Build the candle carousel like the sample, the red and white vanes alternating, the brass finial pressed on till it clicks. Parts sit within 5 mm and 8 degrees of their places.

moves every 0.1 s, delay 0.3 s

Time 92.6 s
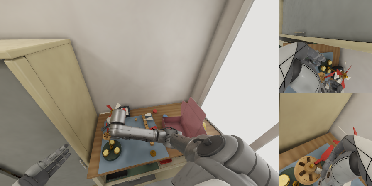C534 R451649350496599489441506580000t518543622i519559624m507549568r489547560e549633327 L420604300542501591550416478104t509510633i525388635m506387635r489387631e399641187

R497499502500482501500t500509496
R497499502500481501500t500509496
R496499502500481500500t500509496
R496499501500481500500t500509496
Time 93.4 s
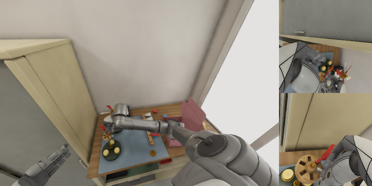C534 R448650352501599489411506545000t518543622i519559624m507549568r489547560e554624336 L420604300542501591550416478104t509510633i525388635m506387635r489387631e399641187

R495499499500482500500t500509496
R495499498500482500500t500509496
R496499498500482500500t500509496
R496499498500483501500t500509496
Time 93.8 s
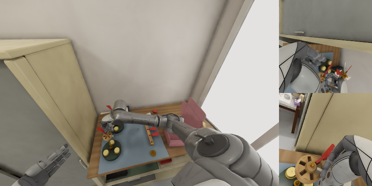C534 R446650352504599489402506519000t518543622i519559624m507549568r489547560e553618341 L420604300542501591550416478104t509510633i525388635m506387635r489387631e399641187

R497499498500486500500t500509496
R499499498500492500500t500509496
R500499499t500509496
Rt500509496
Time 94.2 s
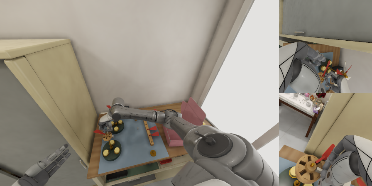C534 R443650351507599491400506493000t518543622i519559624m507549568r489547560e551613345 L420604300542501591550416478104t509510633i525388635m506387635r489387631e399641187

Rt500509496
Rt500506497i501494497
R501499499499500500500t500502499i500498499
R501499499498500500500t500499500i500501500
